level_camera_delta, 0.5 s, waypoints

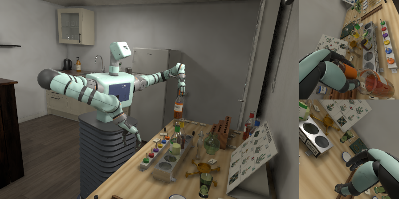R -57 427 804, 0 100 0, 95 0 -32, 44, tips 13 11 104, 18 68 105, 3 68 105. L 243 307 1367, 1 100 0, -21 0 98, 21, tips 13 -23 104, 18 -57 105, 3 -56 105. Base. Camera 1448, 2 25 97, 100 -6 0

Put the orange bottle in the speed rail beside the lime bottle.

R499500500t500500500i500501500m500499500 L437476469500533501486t502481494i499513496m500505498 B500500500
